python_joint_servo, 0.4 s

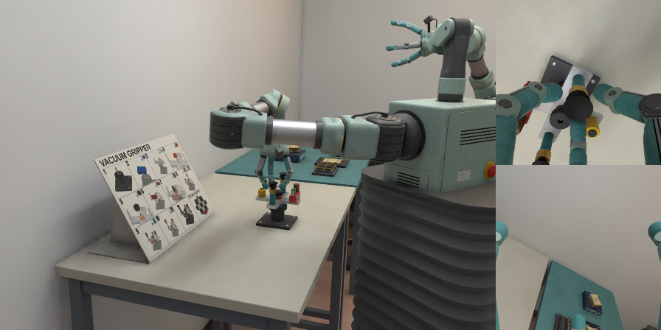R joints 88 59 -18 130 -124 90 -84, 424 -217 561, 82 57 -7, 58 -81 12, 142, tips 0 -82 147, 71 41 147, -71 41 147. L joints 96 63 -88 126 -122 116 120, 387 295 148, 0 0 -100, -10 100 0, 37, tips 0 26 147, 23 -13 147, -23 -13 147. Torso joints 362. Base. Camera -740 1062 538, 83 -50 -24, -51 -86 1
right.servo_j([1.541, 1.028, -0.322, 2.273, -2.163, 1.567, -1.469])
right.gripper.move(0.142)
right.move_thumb(0.000, -0.082, 0.147)
right.move_index(0.071, 0.041, 0.147)
right.move_middle(-0.071, 0.041, 0.147)
left.servo_j([1.680, 1.098, -1.529, 2.193, -2.128, 2.032, 2.092])
left.gripper.move(0.037)
left.move_thumb(0.000, 0.026, 0.147)
left.move_index(0.023, -0.013, 0.147)
left.move_middle(-0.023, -0.013, 0.147)
torso.move(0.362)
base.move(0.000, 0.000, 0.000)

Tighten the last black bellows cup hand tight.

right.servo_j([1.542, 1.027, -0.323, 2.272, -2.163, 1.568, -1.470])
left.servo_j([1.608, 1.095, -1.437, 2.193, -2.172, 2.093, 2.813])
